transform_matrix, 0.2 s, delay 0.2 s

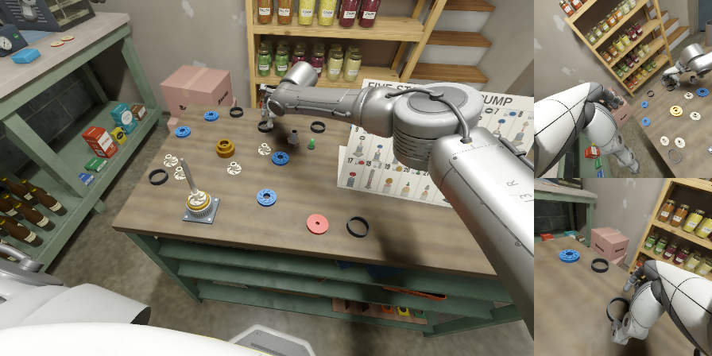R 769 223 33, -13 28 -95, 92 40 0, 40, tips 13 12 129, 17 90 131, 7 47 80, -11 43 71. L 474 466 413, 0 0 -100, -100 0 0, 104, tips 9 10 133, 25 -112 135, 6 -113 135, -11 -113 131. Base. Camera 130 26 512, 62 18 -76, 28 -96 0
right matrix: -0.381 0.916 -0.125 0.769 0.871 0.401 0.284 0.223 0.311 -0.001 -0.951 0.033; gripper: 0.040; thumb: 0.013 0.012 0.129; index: 0.017 0.090 0.131; middle: 0.007 0.047 0.080; ring: -0.011 0.043 0.071
left matrix: 0.002 -1.000 -0.001 0.474 -1.000 -0.002 -0.001 0.466 0.001 0.001 -1.000 0.413; gripper: 0.104; thumb: 0.009 0.010 0.133; index: 0.025 -0.112 0.135; middle: 0.006 -0.113 0.135; ring: -0.011 -0.113 0.131
base: 0.000 0.000 0.000

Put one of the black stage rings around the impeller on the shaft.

right matrix: -0.380 0.917 -0.123 0.768 0.872 0.400 0.284 0.224 0.309 0.000 -0.951 0.033; gripper: 0.041
